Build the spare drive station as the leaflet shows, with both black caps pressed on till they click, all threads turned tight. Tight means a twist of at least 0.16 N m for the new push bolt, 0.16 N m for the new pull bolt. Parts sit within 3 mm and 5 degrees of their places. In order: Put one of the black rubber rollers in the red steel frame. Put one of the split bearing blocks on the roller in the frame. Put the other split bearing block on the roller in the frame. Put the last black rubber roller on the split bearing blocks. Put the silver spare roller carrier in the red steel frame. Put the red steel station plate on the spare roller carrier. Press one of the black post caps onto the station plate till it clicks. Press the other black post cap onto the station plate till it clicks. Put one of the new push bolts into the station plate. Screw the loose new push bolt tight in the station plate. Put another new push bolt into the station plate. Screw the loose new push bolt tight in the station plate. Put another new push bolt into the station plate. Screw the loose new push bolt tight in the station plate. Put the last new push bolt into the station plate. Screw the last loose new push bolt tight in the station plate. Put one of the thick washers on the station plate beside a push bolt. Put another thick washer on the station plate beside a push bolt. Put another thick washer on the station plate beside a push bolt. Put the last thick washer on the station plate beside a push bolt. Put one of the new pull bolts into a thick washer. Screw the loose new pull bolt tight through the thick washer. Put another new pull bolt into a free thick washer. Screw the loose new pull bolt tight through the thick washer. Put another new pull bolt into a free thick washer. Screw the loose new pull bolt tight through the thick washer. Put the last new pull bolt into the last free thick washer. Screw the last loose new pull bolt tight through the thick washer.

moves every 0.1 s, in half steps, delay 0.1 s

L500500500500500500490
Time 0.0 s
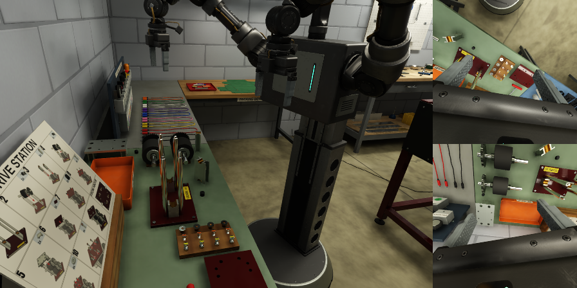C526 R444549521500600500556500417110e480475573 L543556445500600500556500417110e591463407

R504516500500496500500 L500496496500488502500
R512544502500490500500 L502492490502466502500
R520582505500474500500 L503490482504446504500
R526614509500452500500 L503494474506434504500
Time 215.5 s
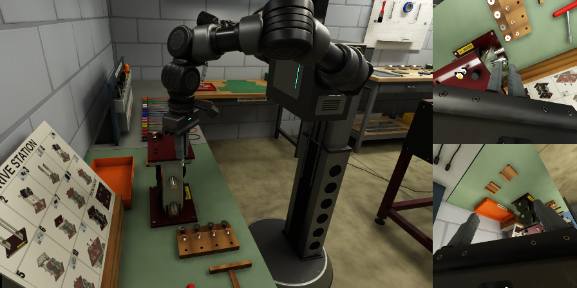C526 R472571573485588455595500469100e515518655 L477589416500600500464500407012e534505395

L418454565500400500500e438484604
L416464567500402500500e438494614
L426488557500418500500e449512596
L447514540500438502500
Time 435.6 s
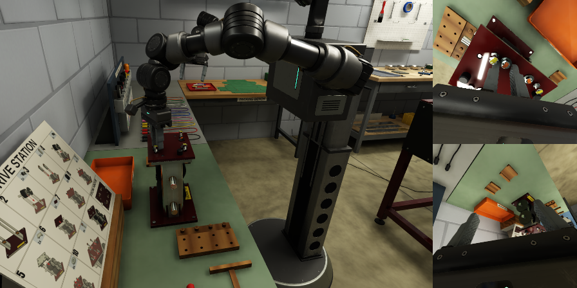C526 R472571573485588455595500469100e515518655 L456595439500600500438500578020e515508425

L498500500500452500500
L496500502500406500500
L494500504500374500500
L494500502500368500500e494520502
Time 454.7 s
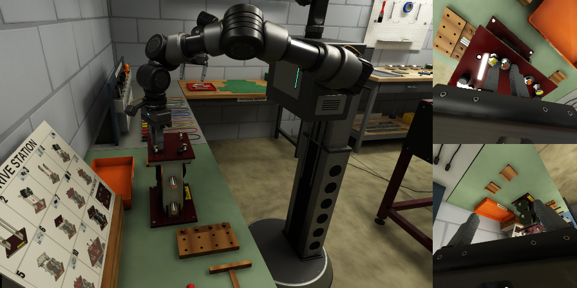C526 R472571573485588455595500469100e515518655 L456596439500600500438500578020e515509425

L498502502500406500500
L496502502500374500500
L494502502500366498500e494522506
L494500502500366498500e494510514
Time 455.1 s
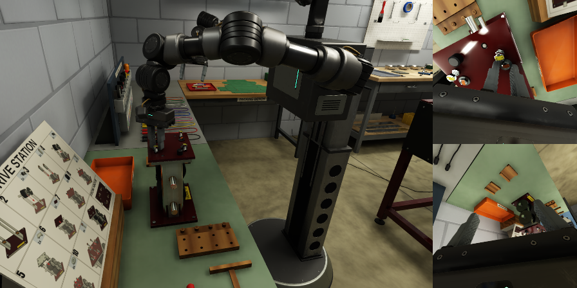C526 R472571573485588455595500469100e515518655 L455596439500600500404500529020e514512424

L494500502500368500500e496500512
L494500500500368500500e498502506
L494500496500366500500e498504504
L496500494500368500500e498502504
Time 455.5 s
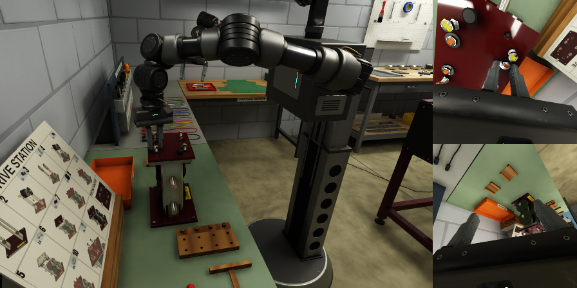C526 R472571573485588455595500469100e515518655 L454596439500600500416500445020e513513426

L496500494500374500500
L498500496500414500500e498502502
L500500498500462500486
hold
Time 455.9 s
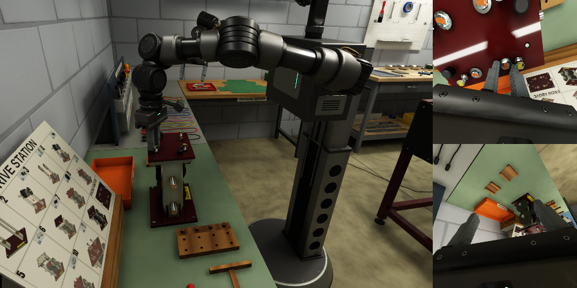C526 R472571573485588455595500469100e515518655 L453596438500600500468500405020e513515426

L500500500500500500500
L500500500
hold
hold
L502500502500550500500
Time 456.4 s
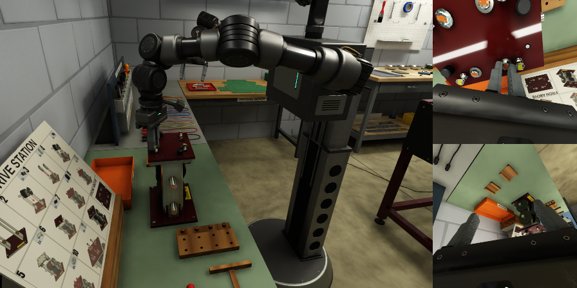C526 R472571573485588455595500469100e515518655 L453596438500600500472500404012e513514426

L502500504500600500500
L504500506500634500500
L506500504500634500500
L506500504500634500500e506484498
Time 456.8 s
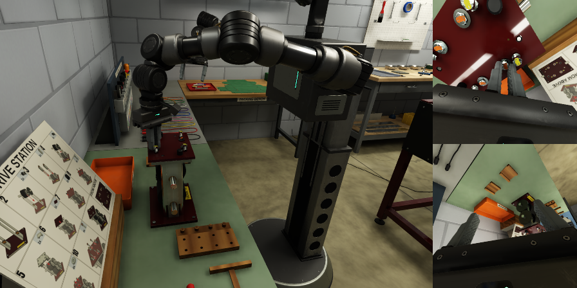C526 R472571573485588455595500469100e515518655 L454596438500600500436500423012e514511427

L508500502500636500500e504494494
L508500500500638500500e502498492
L508500498500636500500e504496490
L508500496500636500500e500498494
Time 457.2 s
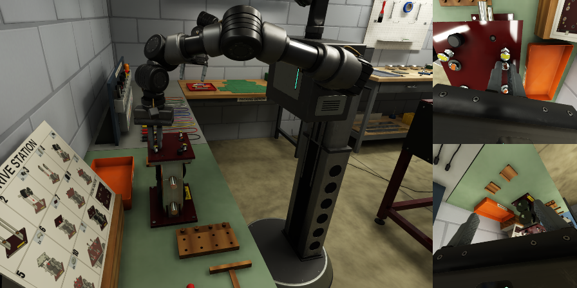C526 R472571573485588455595500469100e515518655 L455596439500600500401500512012e515509426

L506500496500626500500e502500494
L504500496500586500500
L502500498500542500500
hold
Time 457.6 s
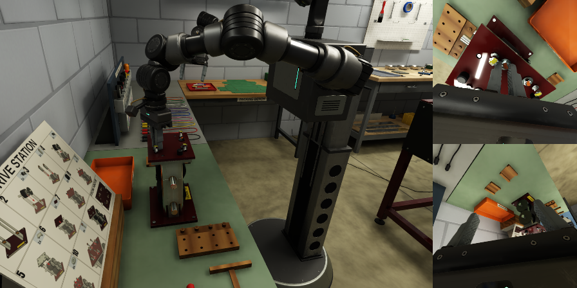C526 R472571573485588455595500469100e515518655 L456596439500600500438500579013e515509425

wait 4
L500500498
hold
hold
L500502498500484500510
L500502498500472500504
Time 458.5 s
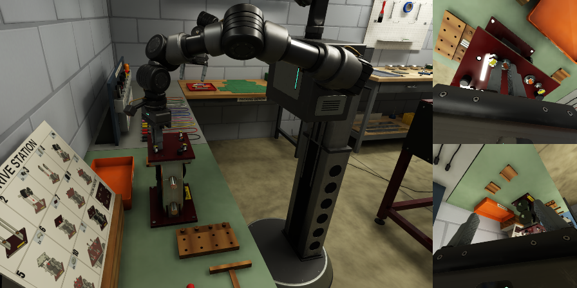C526 R472571573485588455595500469100e515518655 L456596439500600500442500581013e515509425

L500502498500474500500
hold
L500502500
hold
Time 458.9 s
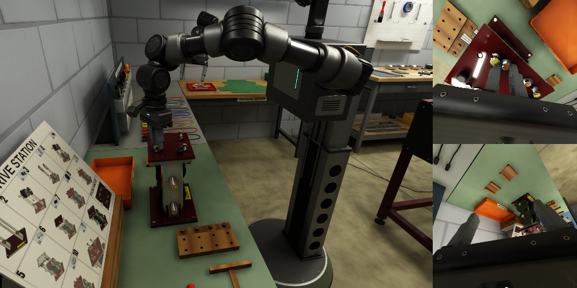C526 R472571573485588455595500469100e515518655 L456596438500600500431500573017e515510424

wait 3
L500476500
L504452500
L524426495
L552424490500500500540
L585422481500504500540
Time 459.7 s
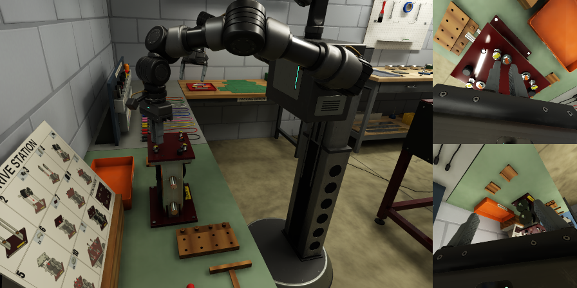C526 R471571573485588455595500469100e515518655 L457589438500600500431500573017e517505424

L607424474500510500540
L617424468500518498540e589428415
L617424468500522498534e599422429
L615426472500520498500e600426441
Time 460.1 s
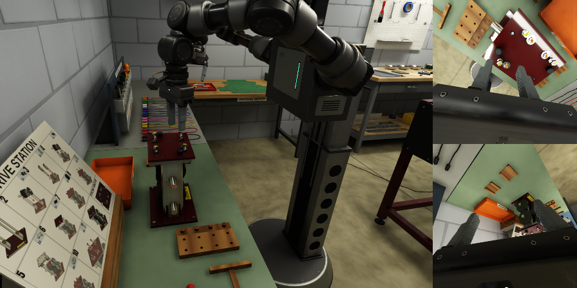C526 R472571573485588455595500469100e515518655 L475574434499600500436500576051e531492409

L609430476500516498500
L589442477500510498500
L567460480
L536482489
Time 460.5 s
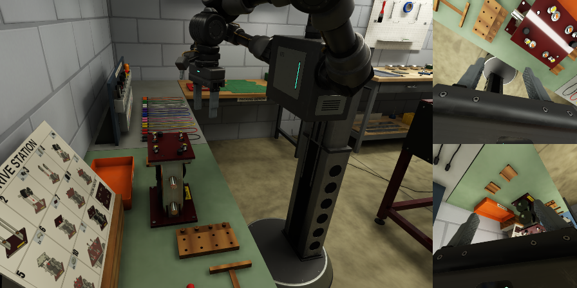C526 R472571573485588455595500469100e515518655 L493562429499600499444500583070e549480398

hold
hold
hold
L500500500
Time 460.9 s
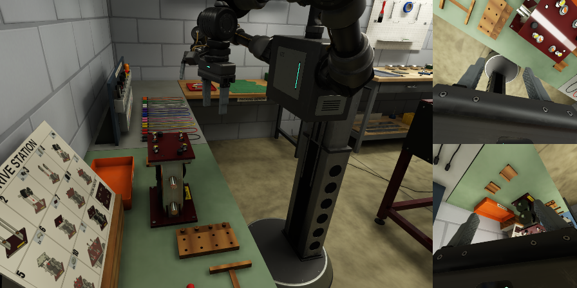C526 R472571573485588455595500469100e515518655 L499559427500600500445500583070e552479396

hold
hold
hold
hold
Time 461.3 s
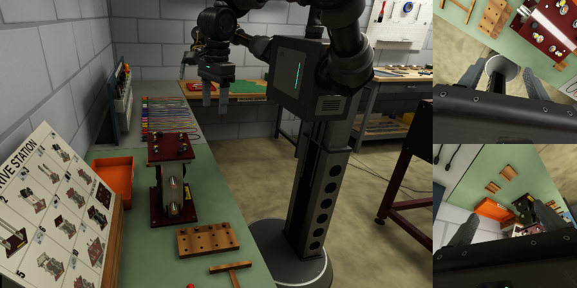C526 R472571573485588455595500469100e515518655 L500559427500600500445500583070e552479396

hold
hold
hold
hold
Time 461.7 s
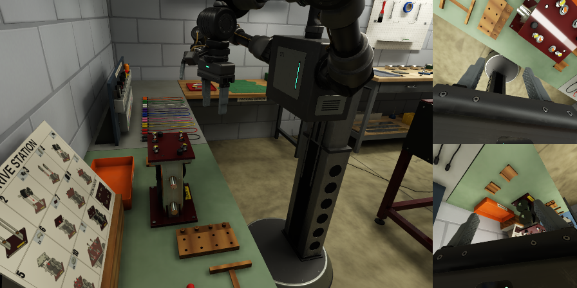C526 R472571573485588455595500469100e515518655 L499559428500600500445500583070e552479396

hold
hold
hold
hold
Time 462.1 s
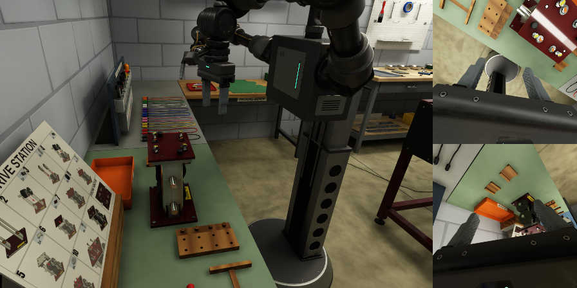C526 R472571573485588455595500469100e515518655 L499559427500600500445500583070e552479396

done
